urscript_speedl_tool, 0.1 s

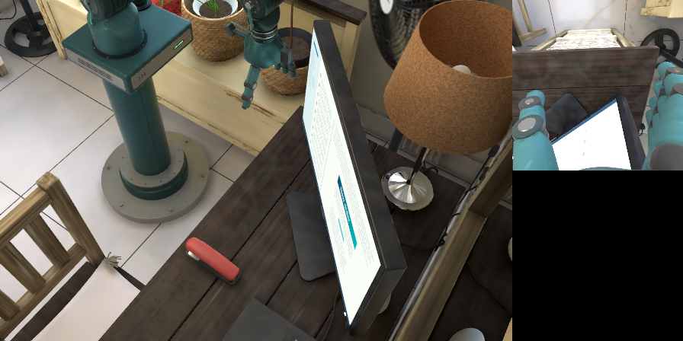R 21 857 852, 3 100 -1, 58 0 81, 126, tips 0 -76 145, 35 74 147, 12 74 147, -12 74 147, -35 74 147. Camera 1093, 0 82 57, 100 0 0

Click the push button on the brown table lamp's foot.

speedl(in_tool([0.033, 0.194, 0.072, -0.02, -0.51, 0.40]), a=5)
rq_move(0)
set_thumb([0.000, 0.000, 0.000])
set_index([0.000, 0.000, 0.000])
set_middle([0.000, 0.000, 0.000])
set_ring([0.000, 0.000, 0.000])
set_little([0.000, 0.000, 0.000])
